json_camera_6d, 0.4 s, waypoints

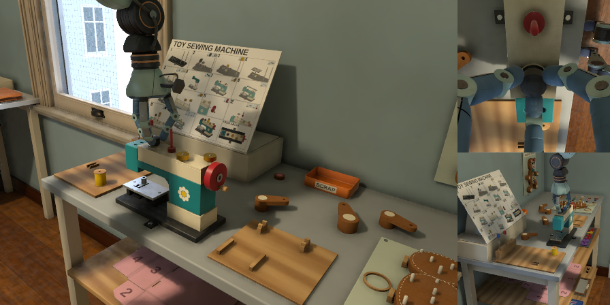R -167 -36 788, 4 95 30, -91 16 -38, 21, tips 0 -19 146, 16 9 146, -16 9 146. Base. Camera 435, 5 -93 -37
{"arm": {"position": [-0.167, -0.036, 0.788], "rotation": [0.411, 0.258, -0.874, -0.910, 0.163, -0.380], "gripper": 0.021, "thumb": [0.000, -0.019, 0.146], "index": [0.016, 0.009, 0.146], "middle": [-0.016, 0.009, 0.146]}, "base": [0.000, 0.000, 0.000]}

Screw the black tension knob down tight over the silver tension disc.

{"arm": {"position": [-0.167, -0.036, 0.788], "rotation": [-0.414, 0.291, -0.862, -0.909, -0.084, 0.408], "gripper": 0.005, "thumb": [0.000, -0.005, 0.139], "index": [-0.004, -0.002, 0.135], "middle": [0.001, -0.001, 0.135]}, "base": [0.000, 0.000, 0.000]}
